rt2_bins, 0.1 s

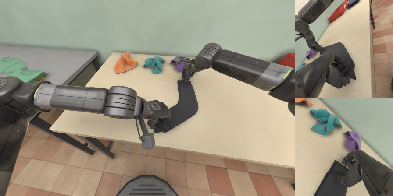R 674 -225 26, -2 0 -100, 100 -8 -2, 41, tips 15 18 124, 21 75 125, 4 74 125, -13 74 122, -27 76 109. L 394 -50 24, 3 -6 -100, -46 88 -7, 36, tips 15 -21 124, 21 -72 125, 4 -72 125, -13 -72 121, -27 -75 109. Base. Head 0 34. Camera 206 -1 399, 66 0 -75, 0 -100 0

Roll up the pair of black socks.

0 129 128 128 130 128 128 147 128 128 128 128 128 128 128 128 128 128 128 128 128 128 128 128 129 129 128 128 128 157 128 128 128 128 128 128 128 128 128 128 128 128 128 128 128 128 128 128 128 128
